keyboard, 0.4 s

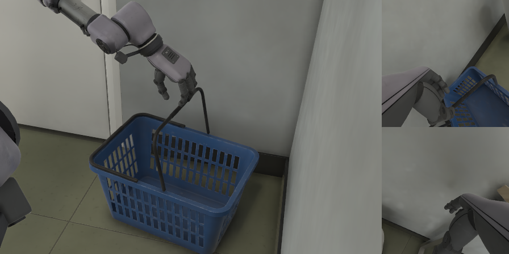R -40 350 105, 0 100 0, 93 0 -37, 96, tips 15 -12 123, 26 105 124, 5 106 125, -16 106 122, -40 102 103. L -15 622 998, 9 98 19, -90 0 43, 30, tips 15 -24 124, 22 -69 125, 5 -68 125, -13 -67 122, -33 -69 109. Base. Camera 1070, 3 58 81, 100 -4 0

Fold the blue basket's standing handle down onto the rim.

L> a1 f36 s1 x13 thumb 0 -4 0 index -1 7 0 middle 0 7 0 ring 1 6 0 little 1 5 0
